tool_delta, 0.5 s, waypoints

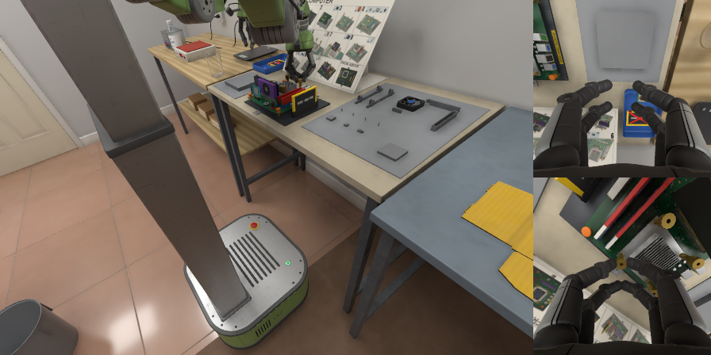R 82 322 885, 0 100 0, -99 0 16, 10, tips 18 -13 146, 18 12 146, -18 4 144, -18 -7 144. L -90 241 1114, 0 100 0, -56 0 83, 28, tips 18 22 146, 18 -22 147, -18 -23 147, -18 22 146. Base. Camera 1193, -9 66 74, 99 13 0

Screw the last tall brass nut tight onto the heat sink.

R512484500501500637490t500511495i500482492m500488494r500512495 L500500500500500500499i500501500m500500500r500500500 B500500500
